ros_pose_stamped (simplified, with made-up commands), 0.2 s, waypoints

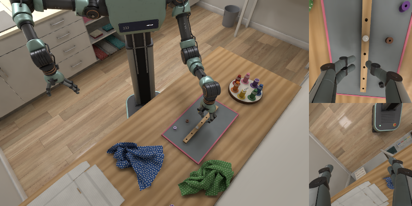R 415 -456 271, 0 0 -100, 0 100 0, 126, tips 0 -75 146, 12 74 147, -12 74 147. L 595 306 86, 5 4 -100, -81 -59 -6, 23, tips 0 20 146, 12 -19 147, -12 -20 147. Base. Camera 1172 -56 1056, -60 7 -80, 16 99 -3
right_pose: {position: {x: 0.4154, y: -0.4560, z: 0.2708}, orientation: {x: 0.000, y: -1.000, z: -0.001, w: 0.001}}
right_gripper: {position: 0.1261}
right_thumb: {thumb_x: 0.0000, thumb_y: -0.0749, thumb_z: 0.1456}
right_index: {index_x: 0.0115, index_y: 0.0737, index_z: 0.1467}
right_middle: {middle_x: -0.0115, middle_y: 0.0737, middle_z: 0.1467}
left_pose: {position: {x: 0.5954, y: 0.3056, z: 0.0856}, orientation: {x: -0.891, y: 0.454, z: -0.014, w: 0.028}}
left_gripper: {position: 0.0228}
left_thumb: {thumb_x: 0.0000, thumb_y: 0.0204, thumb_z: 0.1456}
left_index: {index_x: 0.0115, index_y: -0.0193, index_z: 0.1469}
left_middle: {middle_x: -0.0115, middle_y: -0.0197, middle_z: 0.1470}
base: {forward: 0.0000, left: 0.0000, turn_left: 0.000}

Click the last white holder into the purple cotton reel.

right_pose: {position: {x: 0.4154, y: -0.4559, z: 0.2708}, orientation: {x: 0.000, y: -1.000, z: 0.000, w: 0.001}}
left_pose: {position: {x: 0.6123, y: 0.2715, z: 0.0796}, orientation: {x: -0.890, y: 0.454, z: -0.017, w: 0.034}}
left_gripper: {position: 0.0224}
left_thumb: {thumb_x: 0.0000, thumb_y: 0.0204, thumb_z: 0.1460}
left_index: {index_x: 0.0115, index_y: -0.0198, index_z: 0.1470}
left_middle: {middle_x: -0.0115, middle_y: -0.0196, middle_z: 0.1470}
